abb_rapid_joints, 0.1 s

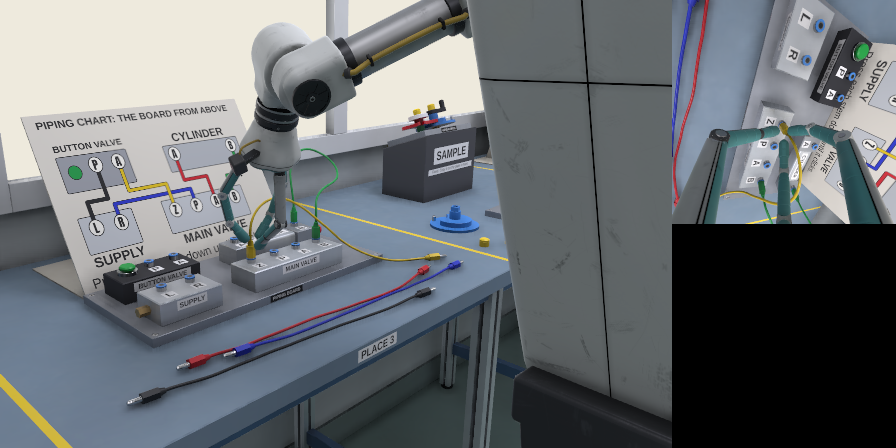R joints 98 45 -120 105 63 -58 79, 685 -241 891, 39 -6 -92, 91 -12 39, 14, tips 0 -14 198, 11 6 199, -11 6 198. Torso joints 385. Base. Camera -70 268 1187, 71 -64 -29, -67 -75 1
MoveAbsJ [97.9,45.1,-120.2,104.5,62.5,-57.8,78.6], vmax, fine, tool0;
g_MoveTo 13.8;
Set_thumb [0.0,-14.1,198.4];
Set_index [11.4,6.5,198.6];
Set_middle [-11.1,6.4,198.3];
Set_torso [384.7];
Set_base [0.0,0.0,0.0];

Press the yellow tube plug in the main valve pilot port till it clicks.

MoveAbsJ [100.6,48.4,-119.5,109.4,63.4,-60.6,78.5], vmax, fine, tool0;
g_MoveTo 26.5;
Set_thumb [0.0,-19.1,199.7];
Set_index [17.4,9.5,199.6];
Set_middle [-17.1,9.4,199.3];
Set_base [0.1,0.0,0.0];
